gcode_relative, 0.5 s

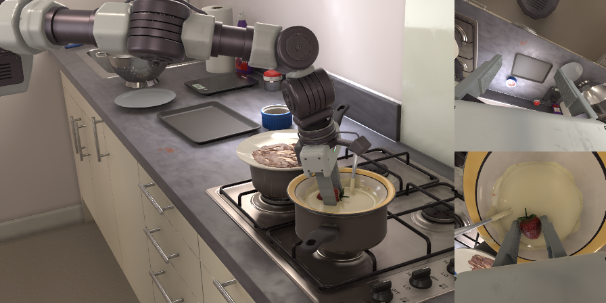R 568 -604 95, 23 1 -97, -69 -70 -17, 37. L 398 62 420, 0 0 -100, -14 99 0, 104. Camera -22 -1544 657, 35 86 -38, 91 -40 -6

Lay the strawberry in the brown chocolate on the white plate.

T1 G91 G1 X-0.9 Y1.6 Z14.5 A0.0 B0.0 C0.0 S33.5
